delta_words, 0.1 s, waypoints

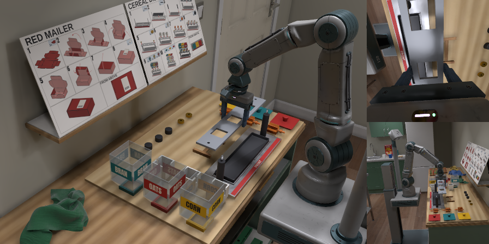R 218 786 1265, 0 100 0, -83 0 55, 75. Base. Camera 967, 2 54 84, 100 -4 0

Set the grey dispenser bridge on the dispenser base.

R right 24 down 3 near 17 close 10 B500500500
